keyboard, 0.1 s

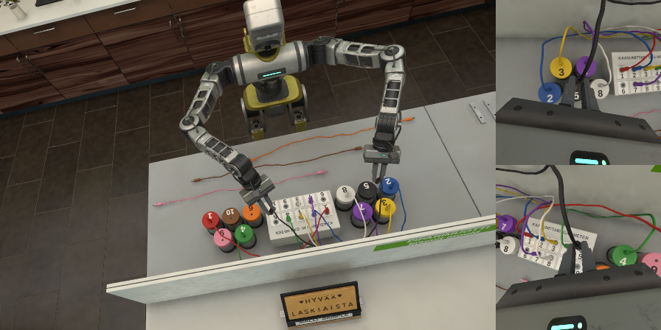R -112 1115 444, 35 82 -45, -82 3 -57, 12. L 274 1115 536, -9 85 -52, -99 -2 14, 12. Base. Camera 1351, -15 86 49, 99 17 0

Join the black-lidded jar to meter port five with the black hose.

R> f22 w1 k1 x12 L> a2 f22 w3 k1 x12
